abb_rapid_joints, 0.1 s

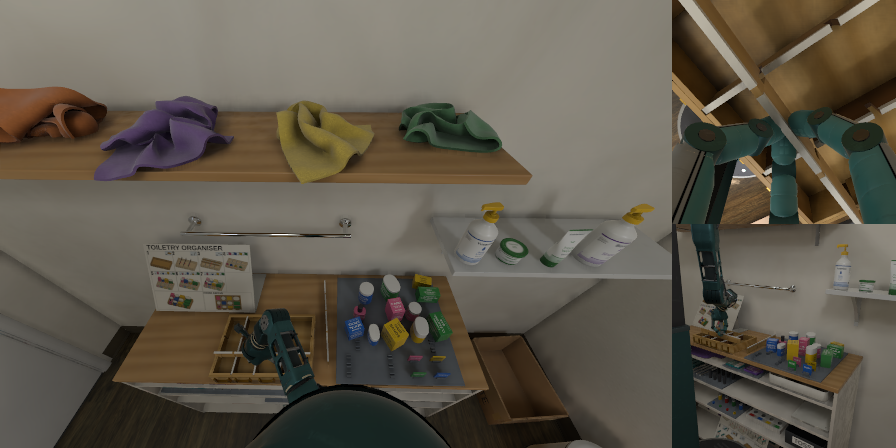R joints -38 9 80 39 -84 88, 330 280 76, 6 3 -100, 58 -81 1, 1, tips 0 -7 150, 11 6 153, -5 3 151. Torso joints 824. Base. Head 8 44. Camera 111 11 943, 71 10 -69, 14 -99 0
MoveAbsJ [-37.9,9.2,79.6,39.3,-84.5,88.5], vmax, fine, tool0;
g_MoveTo 0.6;
Set_thumb [0.0,-7.1,149.9];
Set_index [10.8,6.2,152.5];
Set_middle [-5.4,3.1,151.1];
Set_torso [823.5];
Set_base [0.0,0.0,0.0];
Set_head [8.0,43.9];

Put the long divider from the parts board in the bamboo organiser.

MoveAbsJ [-38.0,9.2,79.3,39.3,-83.8,88.6], vmax, fine, tool0;
g_MoveTo 15.2;
Set_thumb [0.0,8.8,139.7];
Set_index [-16.7,-9.5,132.0];
Set_middle [17.5,-10.2,132.2];
